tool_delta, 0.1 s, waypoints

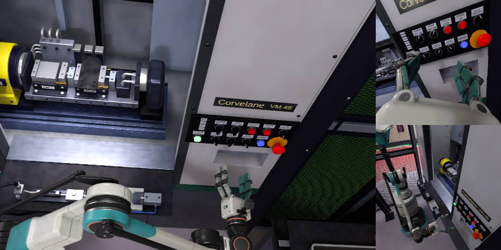R 305 1138 618, 1 0 100, 87 50 -1, 90. Camera 1424, 11 81 58, 99 -13 0

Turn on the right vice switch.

done
